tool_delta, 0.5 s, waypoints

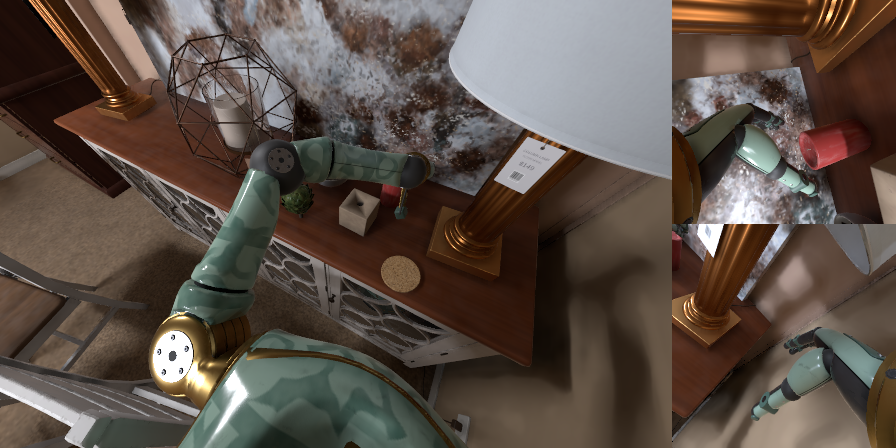R 458 258 74, 0 100 0, 48 0 87, 81, tips 13 -10 103, 18 89 104, 3 90 105. L 175 393 424, -23 71 66, -95 0 -32, 81, tips 13 11 103, 18 -88 105, 4 -89 105. Camera 1470, 0 82 57, 100 0 0

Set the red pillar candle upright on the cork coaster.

R500500500500500500500 L513484507504499504500t500500500i500499500m500500500
